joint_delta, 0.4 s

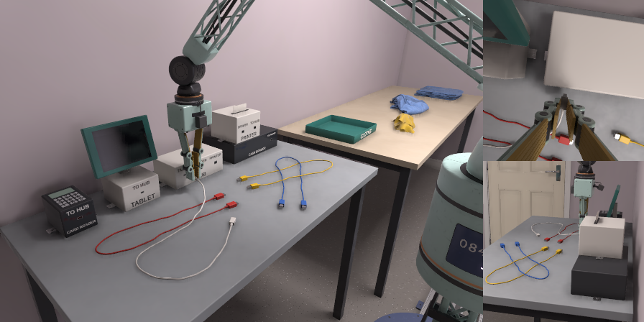R joints 67 51 90 0 39 22, 372 -793 888, 0 0 -100, -100 -2 0, 14. Torso joints 159. Camera 1011 -2 1358, -69 -61 -39, -67 74 1

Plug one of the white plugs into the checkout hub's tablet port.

R500504491500506500487
